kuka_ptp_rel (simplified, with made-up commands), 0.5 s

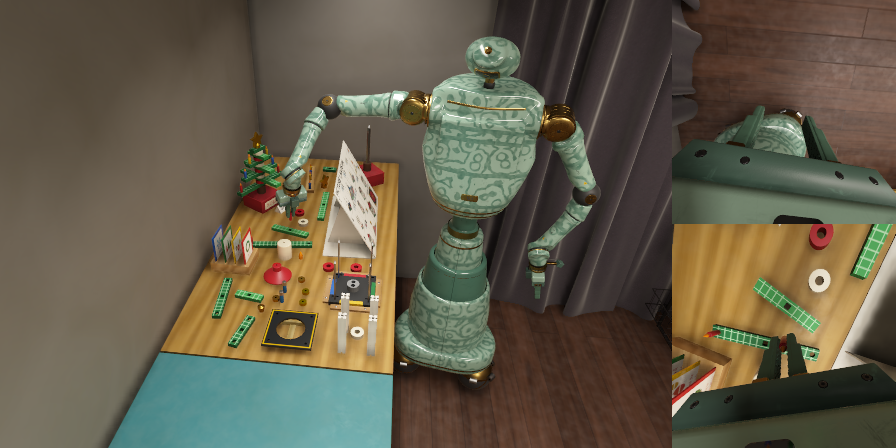R joints 2 89 -40 80 -114 68 114, 236 -665 907, -17 -16 -97, -67 74 0, 10. L joints -6 37 -73 66 13 -46 -2, 26 338 581, -4 19 -98, 100 2 -4, 54. Torso joints 437. Base. Camera 1725 -37 1954, -79 -23 -56, -28 96 0

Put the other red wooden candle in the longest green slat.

R: PTP_REL {A1 4.03, A2 -4.91, A3 2.30, A4 2.47, A5 -7.48, A6 10.47, A7 13.65}
R: GRIP(0.0)
L: PTP_REL {A1 -0.03, A2 0.00, A3 0.01, A4 0.03, A5 -0.05, A6 -0.03, A7 0.05}
